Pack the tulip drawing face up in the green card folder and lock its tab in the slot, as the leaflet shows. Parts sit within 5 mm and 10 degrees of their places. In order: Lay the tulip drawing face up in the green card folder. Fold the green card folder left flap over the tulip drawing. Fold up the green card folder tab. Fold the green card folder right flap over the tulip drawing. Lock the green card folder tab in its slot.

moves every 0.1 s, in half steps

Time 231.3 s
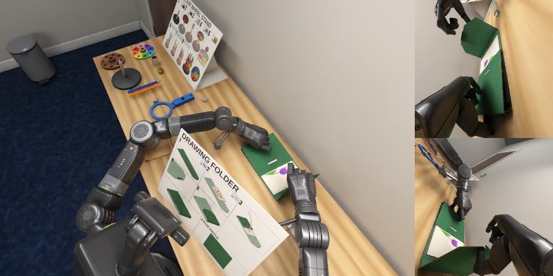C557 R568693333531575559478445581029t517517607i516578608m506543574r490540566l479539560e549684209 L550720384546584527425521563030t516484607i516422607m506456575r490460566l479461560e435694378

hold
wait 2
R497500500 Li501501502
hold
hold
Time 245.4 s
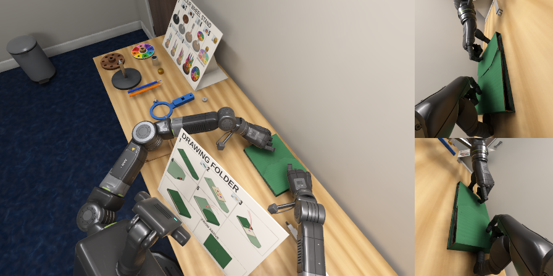C557 R574719342521592533493468594030t516516607i516578608m506544574r490540566l479539559e549684227 L552719382547584527425522563029t515484607i516422607m506456575r490460566l479461560e437692377

R497504503496500498500 L499494496496500495500
R497504503494500500500t501501499 L499496496496500495500
R497504503493500501500 L499496496496500495500
R496506501493500501500
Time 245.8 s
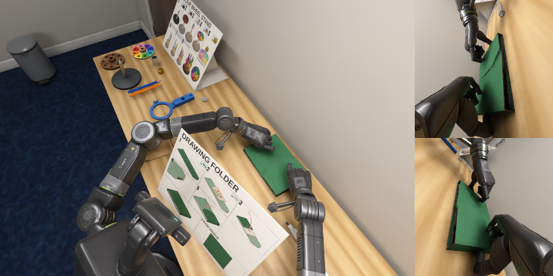C557 R574719342522593531493470595030t516516607i516578607m506544574r490540566l479539559e549683228 L552718382549584525426525562030t515484607i516422607m506456575r490460566l479461560e436694378

R496506501494500500500 L500496497497500497500t502501499
hold
L499496496
Ri499500502
hold
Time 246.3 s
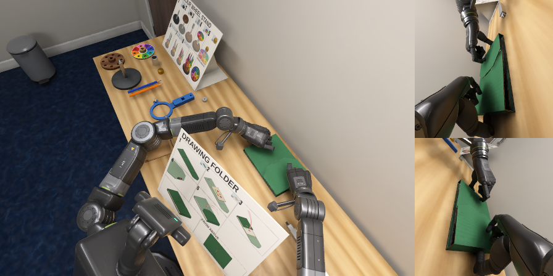C557 R574719342522593529493472596030t516516607i516578607m506544574r490540566l479539559e549683229 L552718382550583524426527562030t516484607i516422607m506456575r490460566l479461560e436694378

L499496496
R499500498 L497492500
R499496496t500501499 L497486503
R502490493 L495480504
R502486490 L494480505
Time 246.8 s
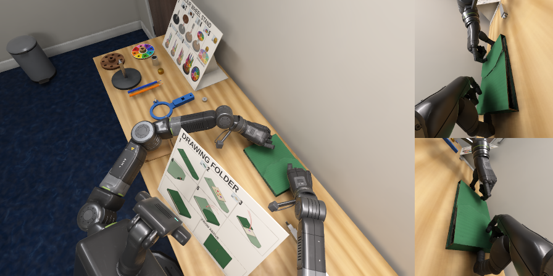C557 R574718341522593528493472596029t516517606i516578609m506544574r490540566l479539559e549683228 L552716383550583523426527562029t517484607i516422607m506456575r490460566l479461560e436694378

Rt500499500 L494486505t499500500
R499492496i500500499
hold
hold
hold
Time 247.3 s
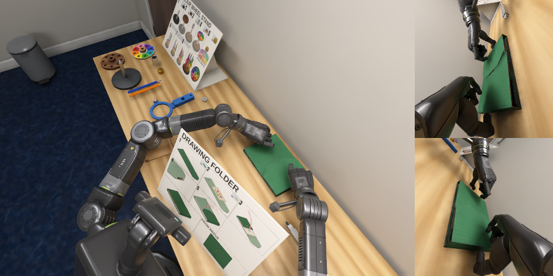C557 R575717340522593528493473596029t516517607i516578608m506544574r490540566l479539559e549682228 L552715384550583523426527562029t516484607i516422607m506456575r490460566l479461560e436693378

hold
hold
L497498497
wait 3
R499478496t499494507i499505507e498492504 L494474502t499506506i499495507
R502456490t499490513i499509514e493486501 L490448506t498510513i499492514
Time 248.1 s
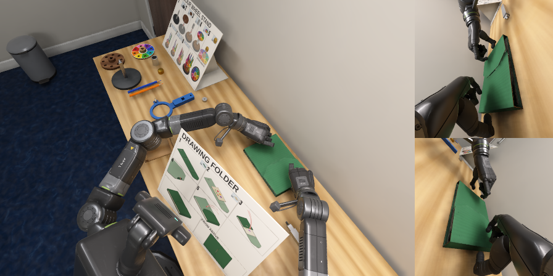C557 R575715340522593528493473596034t516514611i515581612m506544574r490540566l479539559e549682228 L551712384550583523426527562034t516486610i515419612m506456575r490460566l479461560e435693378

R508432478t499492512e493482495 L484418506t499510513
R514432467i500505507e495486491 L478412505i500495507
R522426461 L477400504t499502503
R519434458t500500501 L473408499
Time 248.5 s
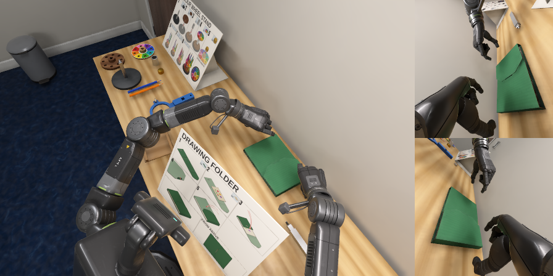C557 R578700333522593528493472596044t515507620i515589622m506544574r490540566l479539559e547677225 L547694385550583523426527562045t515494621i515412622m506456575r490460566l479461560e435684375

R517450465t500499501 L477430501t500500501
R512462477t499498501 L486448502t501500500
R504480489 L492470499
Rt500499500 Lt500500499
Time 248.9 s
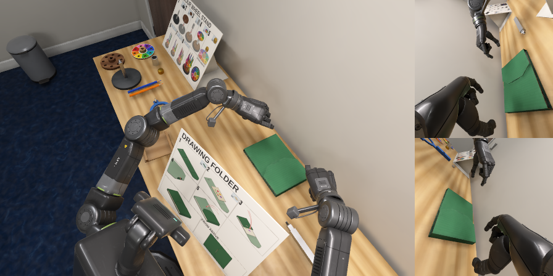C557 R581694329522593528493473596045t515506621i515589622m506544574r490540566l479539559e547676222 L545685385550583523426527562045t515494621i515412622m506456575r490460566l479461560e435680373

hold
L497498500
hold
Rt499500500
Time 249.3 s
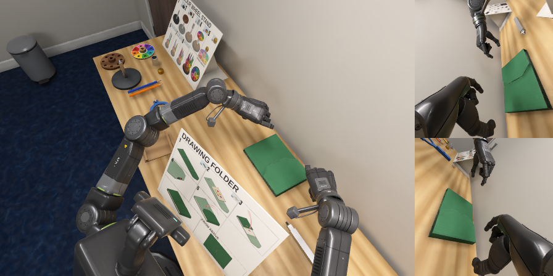C557 R581694329522593528493473596045t515506621i515589622m506544574r490540566l479539559e547676222 L545685385550583523426527562045t515494621i515412622m506456575r490460566l479461560e435679373

hold
Rt500499500
hold
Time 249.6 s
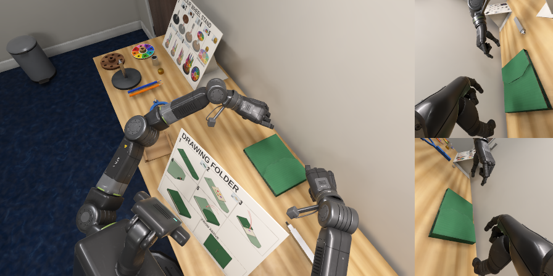C557 R581695329522593528493473596046t515506621i515589622m506544574r490540566l479539559e547676222 L545685385550583523426527562045t515494621i515412622m506456575r490460566l479461560e435679373

hold
hold
Rt499501500
hold
Rt500501500
Rt501500500
done
